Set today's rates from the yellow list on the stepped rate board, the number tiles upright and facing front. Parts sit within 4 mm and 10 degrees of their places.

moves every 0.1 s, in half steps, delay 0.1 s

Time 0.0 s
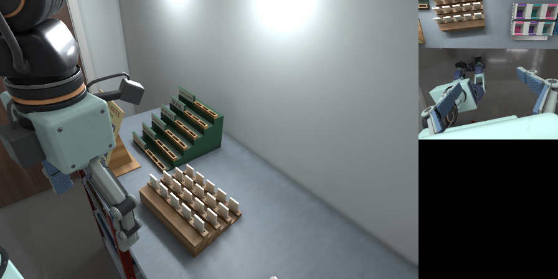C536 R461576300500600500581500441138e374513288

hold
R500496500
R500484500e500484500
R500468500e500466500
R500458500e500456500
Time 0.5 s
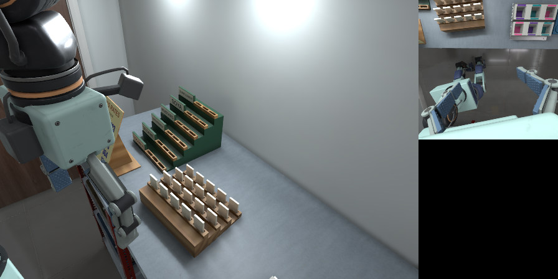C536 R461572300500600500581500441138e374509288

R500448500e501456502
R500448500e501458502
R500456500e500460500
R500464500e500460500
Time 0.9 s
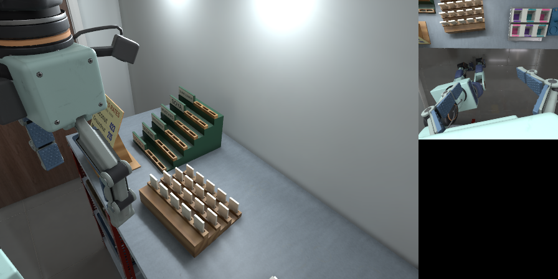C536 R461561300500600500581500441138e374500288

R500462500e500460500
R500460500e500460500
R500460500e500460500
R500460500e500460500
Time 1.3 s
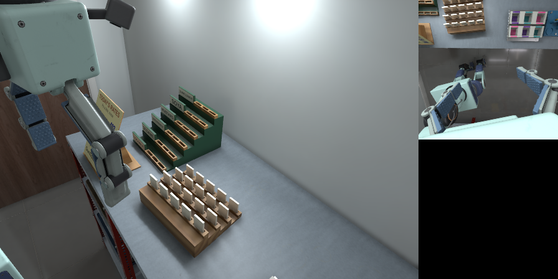C536 R461553300500600500581500441138e374493288

R500468500e500460500
R500480500e499466498
hold
hold
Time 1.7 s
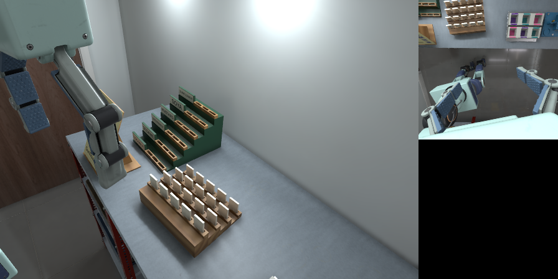C536 R461548300500600500581500441138e374484288

hold
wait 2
B501499498
B506494493
B514487485
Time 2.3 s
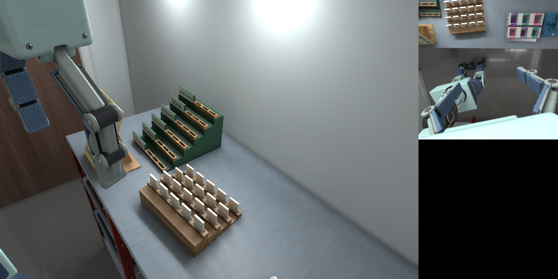C536 R461547300501600500581500441138e375485288

B522480476
B528474469
B532469464
B534466461
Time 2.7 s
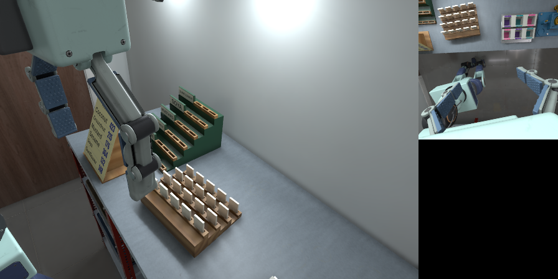C536 R475547296501600500576500435138e390485291

B535465460
R500500500 B535466460
B532469463
B529472467
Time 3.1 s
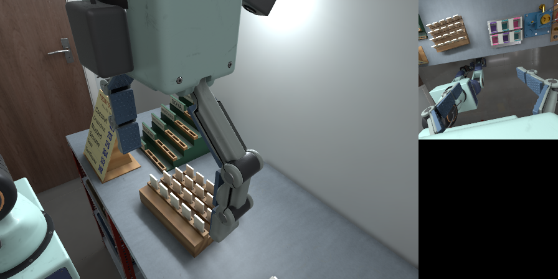C536 R493548288500600500569500427138e405485293

B523478473
B516485481
B509492490
hold
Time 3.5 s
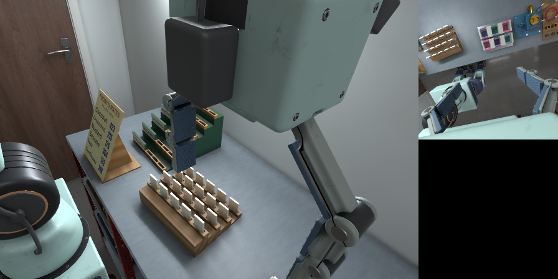C536 R506548281500600500562500421138e420485293

hold
hold
hold
hold
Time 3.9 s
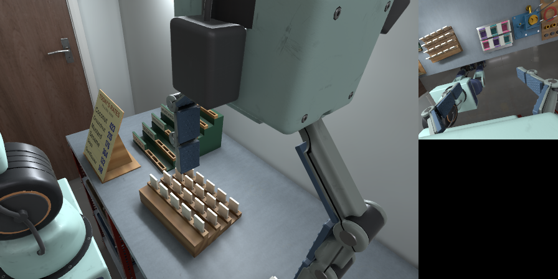C536 R506547281500600500562500421138e419485293

E505507
E520529
E540560
E556584
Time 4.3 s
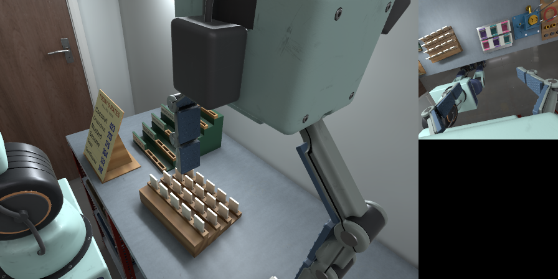C536 R506548281500600500562500421138e419485293

E560589
E548572
hold
hold
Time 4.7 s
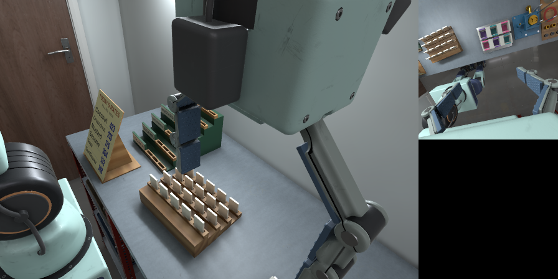C536 R506547281500600500562500421138e419485293

hold
hold
hold
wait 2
R499508511
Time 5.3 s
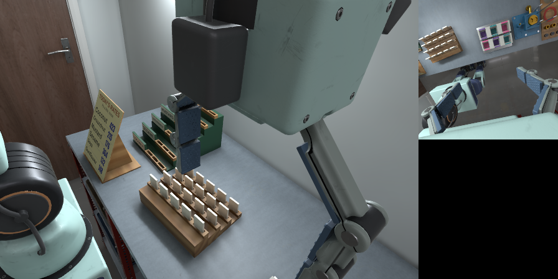C536 R506547281500600500562500421138e419485293

R500518526500502500500
R501534548498506501500
R499548568496510501500
R500556582493518501500
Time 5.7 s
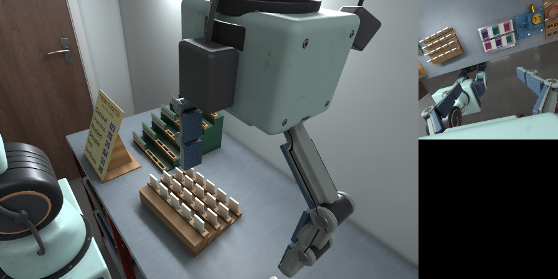C536 R506555290500600498558499419138e419485293

R500560585491526502500
R500564588490534503500
R501564590488538504500
R500560588488538504500
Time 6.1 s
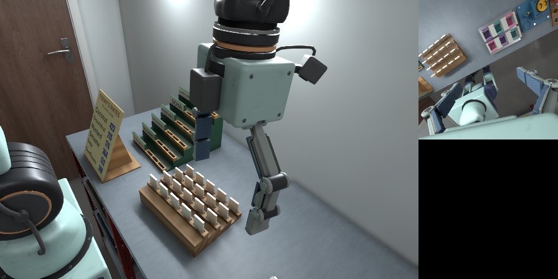C536 R507568309496599490537492408138e425483299

R500562588490540503500
R500562588488540502500
R500562588487540503500
R500560588488538504500
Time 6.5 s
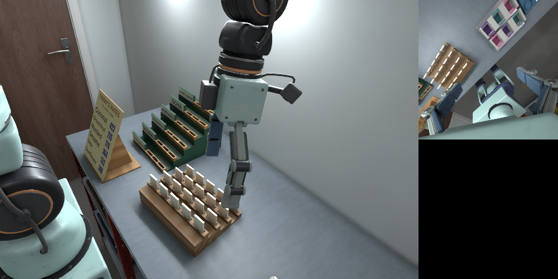C536 R506582329489598482508482402138e438483312

R501560587490538503500
R500562588488540502500
R500560588488540502500
R500562588488540504500
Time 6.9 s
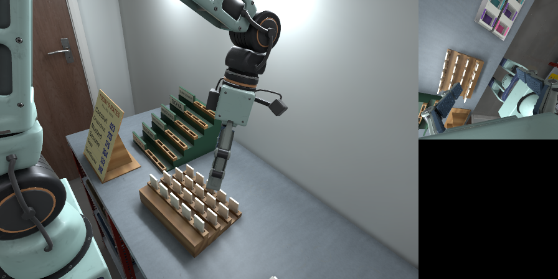C536 R507594346481595477484474405138e449486324

R500562588488540504500
R501562587488538502500
R500562588488540502500
R499562591490540503500
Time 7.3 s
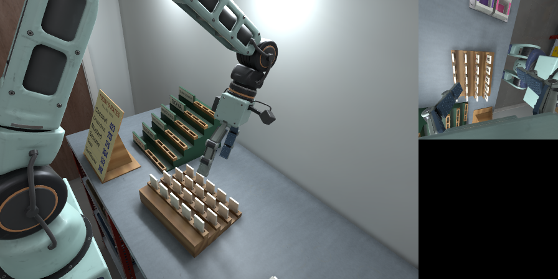C536 R507609368470592474454462419138e464498347

R501562590490538503500
R501562590490534503500
R500560585491528502500
R500556580496520501500
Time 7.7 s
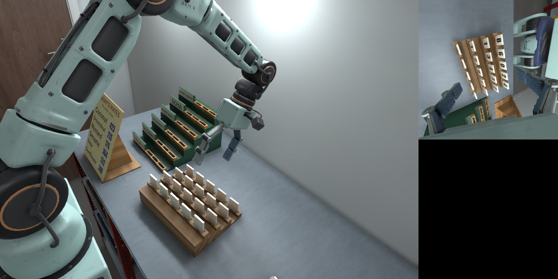C536 R506623388461588475437454438138e473514362

R501548571499514498500
R502534550
R502520532503502500500
R503508516
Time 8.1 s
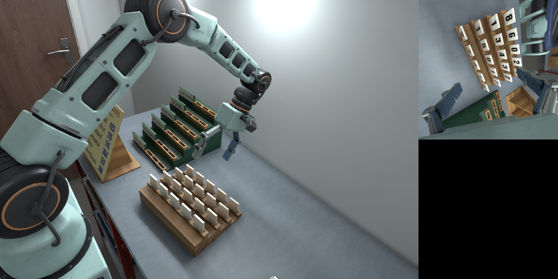C536 R506631399459588476433453442138e476523369

R504504507502500499500
hold
R500500500
hold
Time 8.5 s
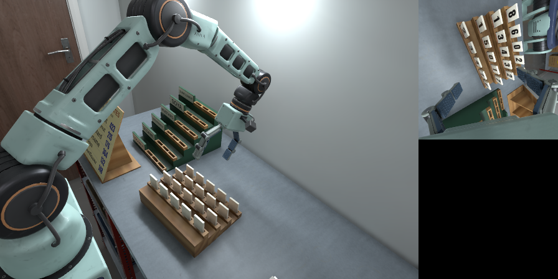C536 R507632400459588477433454442138e476525370

hold
R487496497502500496460
R471492490505498493460
R446484482510496487460
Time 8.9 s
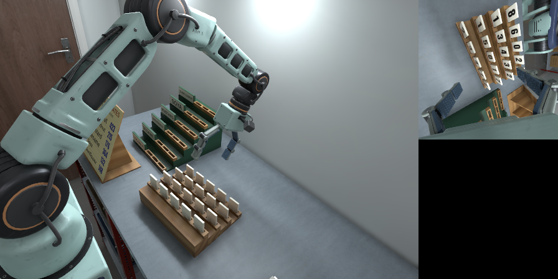C536 R504631400462590478432456441131e473520368

R427480474512496480460
R411476470514494476460
R404476467515494475460
R401480464515494475460
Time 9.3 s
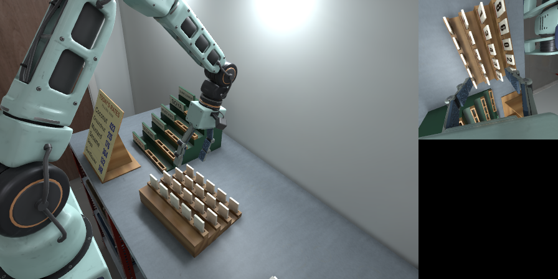C536 R488627395476596486429473435083e460505360

R400484463515494475460
R405490466514496476460
R419500470512496480500
R451514481508496488500
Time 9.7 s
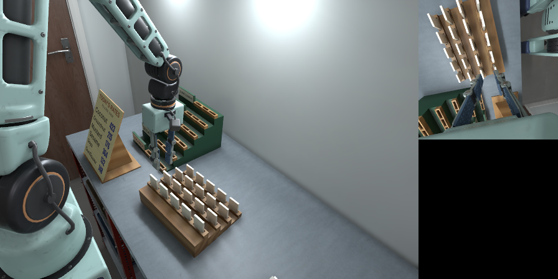C536 R465624387498600499428498430021e438488338

R481520492502498496500
R497518500
R501510502
R500504500500500500500
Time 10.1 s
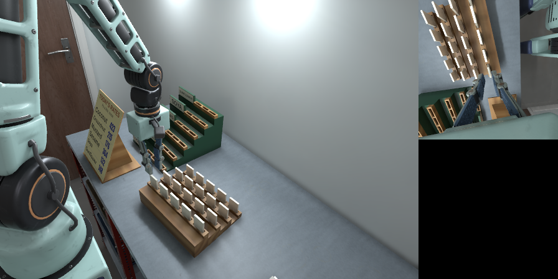C536 R463628386500600500429500430021e437488339

hold
hold
hold
R496518498
R493538498
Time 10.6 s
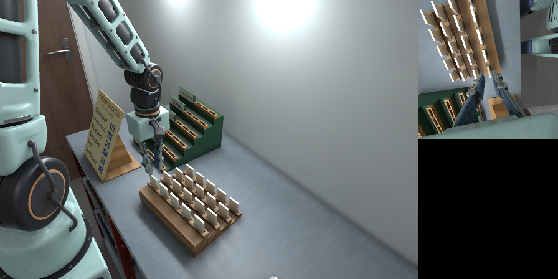C536 R463628386500600500429500429021e437488339

R496552498
R499552498
R499540498
R500524500500500500478
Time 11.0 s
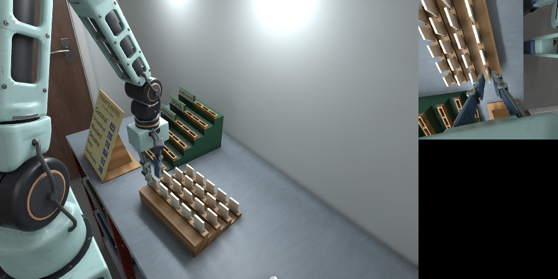C536 R462639385500600499429500429021e440493350

R500510500
hold
hold
hold
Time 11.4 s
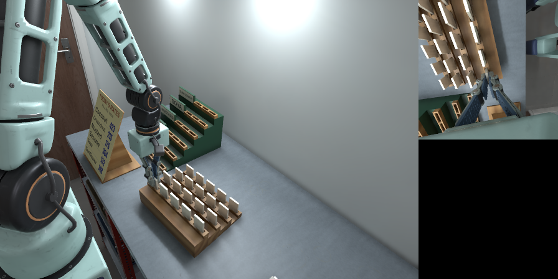C536 R462641385500600499429500429005e440493351

hold
R500496500
R500484500
R501472504500496500500
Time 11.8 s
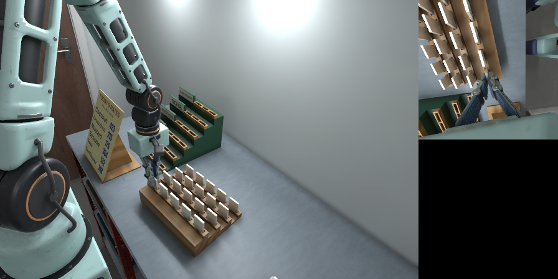C536 R462640385500600500429500429005e440493349

R495458525500478500500
R487454547500454500500
R483466555500430500500
R484480557501412502500
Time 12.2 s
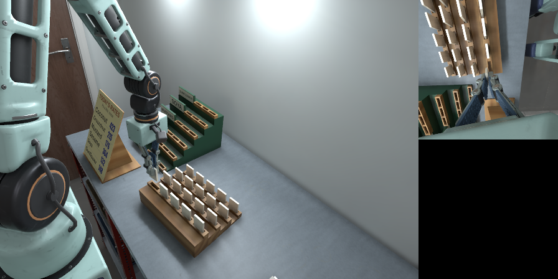C536 R460632392500600500448500414005e438491346

R486490553501406502500
R486492553501404502500
R486494553501404502500
R486494553501404502500
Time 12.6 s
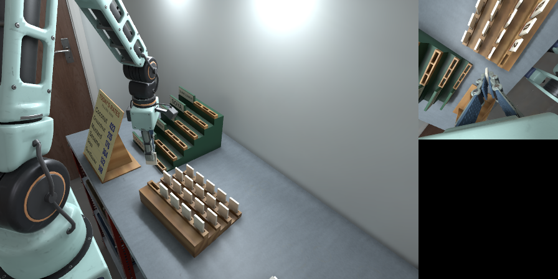C536 R457629404500600500517500401005e441493350

R486496550501404502500
R486496553503402500500
R485498551503406500500
R485498551500406500500
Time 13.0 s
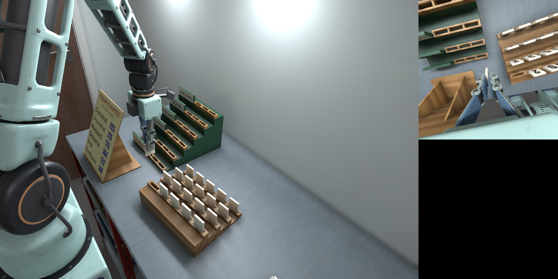C536 R454628414500600500573500432005e445496353

R486500553500404500500
R486502553501402502500
R486504553503404500500
R485504554503406500500
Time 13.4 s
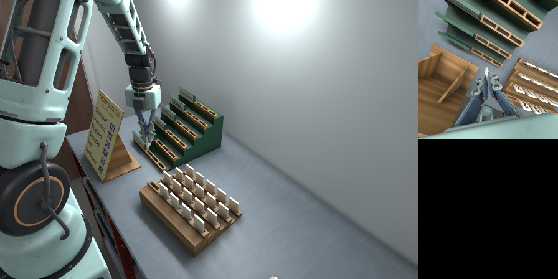C536 R451628427500600500600500506005e451502361

R482510561501416502500
R484516562501428502500
R489522543502458499500
R494524518502486499500
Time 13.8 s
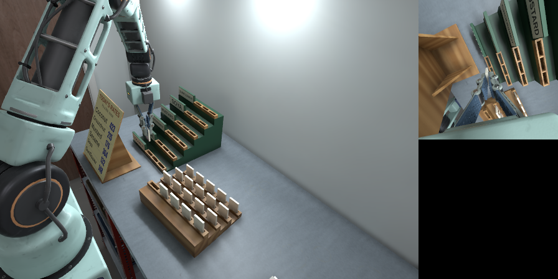C536 R448631439500600499580501560005e455510369

R497518505
R501512502
hold
R499504498
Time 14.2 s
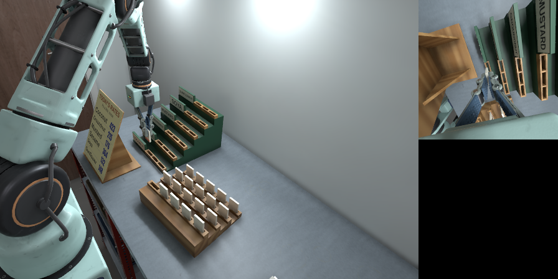C536 R447634441500600500578500562005e455512371

hold
R500500500
hold
hold
R500514500
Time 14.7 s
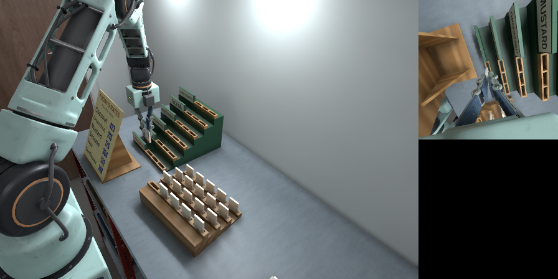C536 R447635440500600500578500562005e455512371

R502532499
R500546500
R500550500
R500546500
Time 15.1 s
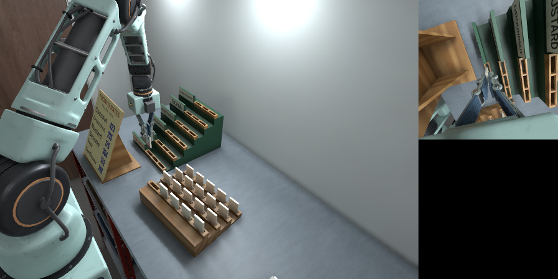C536 R447642440500600500578500562005e456515373

R500540500
R500532500
R500526500
R500518500
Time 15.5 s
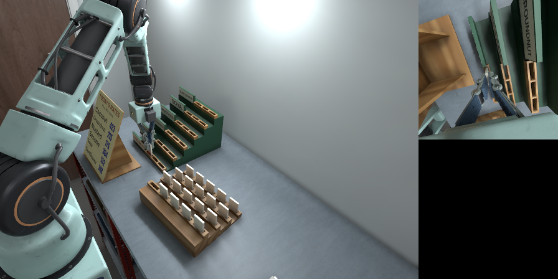C536 R447651440500600500578500562005e456520378

R499512498500498500516
R499506498
R500502500
hold
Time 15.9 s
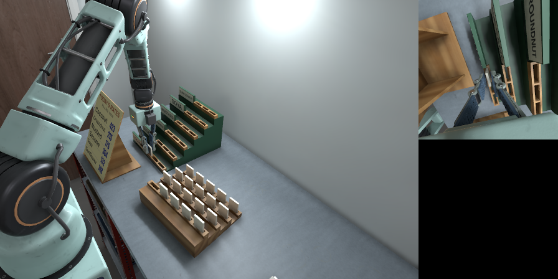C536 R447653440500600500578500563022e456521378

R500498500
R500486500
R500472500
R502446496
